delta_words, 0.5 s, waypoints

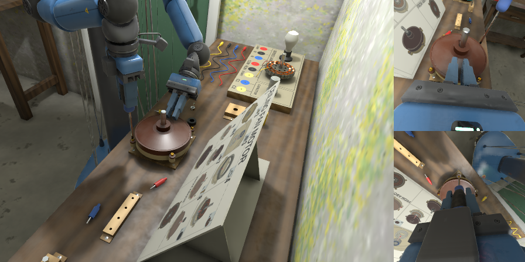R -141 406 581, 0 100 0, -57 0 82, 30. L -35 512 664, -32 49 -81, -93 0 36, 13. Base. Camera 1395, 5 65 76, 100 -8 0

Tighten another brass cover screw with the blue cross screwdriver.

R up 4 away 1 cw 48 close 30 L left 1 down 5 tipaway 0 open 1 B500500500
